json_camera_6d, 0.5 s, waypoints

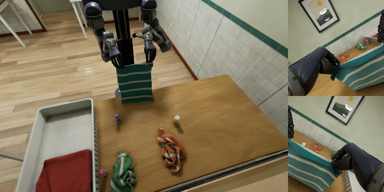R -155 -216 907, 30 86 42, 21 37 -91, 0, tips 17 40 125, 23 55 127, 5 53 125, -12 47 121, -28 49 110. L 27 -256 934, -3 93 37, -22 -37 90, 0, tips 15 -40 125, 21 -54 126, 4 -51 125, -13 -47 122, -27 -49 110. Base. Camera 1733, -1 -59 -80
{"right": {"position": [-0.155, -0.216, 0.907], "rotation": [0.929, -0.362, 0.074, 0.215, 0.366, -0.906], "gripper": 0.000, "thumb": [0.017, 0.040, 0.125], "index": [0.023, 0.055, 0.127], "middle": [0.005, 0.053, 0.125], "ring": [-0.012, 0.047, 0.121], "little": [-0.028, 0.049, 0.110]}, "left": {"position": [0.027, -0.256, 0.934], "rotation": [-0.975, 0.056, -0.214, -0.220, -0.367, 0.904], "gripper": 0.000, "thumb": [0.015, -0.040, 0.125], "index": [0.021, -0.054, 0.126], "middle": [0.004, -0.051, 0.125], "ring": [-0.013, -0.047, 0.122], "little": [-0.027, -0.049, 0.110]}, "base": [0.000, 0.000, 0.000]}

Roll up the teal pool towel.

{"right": {"position": [-0.155, -0.212, 0.906], "rotation": [0.929, -0.362, 0.073, 0.214, 0.367, -0.905], "gripper": 0.000, "thumb": [0.019, 0.073, 0.108], "index": [0.019, 0.033, 0.117], "middle": [0.005, 0.044, 0.121], "ring": [-0.012, 0.046, 0.121], "little": [-0.028, 0.050, 0.110]}, "left": {"position": [0.028, -0.253, 0.934], "rotation": [-0.975, 0.057, -0.214, -0.220, -0.368, 0.903], "gripper": 0.000, "thumb": [0.019, -0.073, 0.109], "index": [0.019, -0.033, 0.117], "middle": [0.005, -0.042, 0.121], "ring": [-0.013, -0.048, 0.122], "little": [-0.027, -0.049, 0.110]}, "base": [-0.048, 0.000, 0.000]}
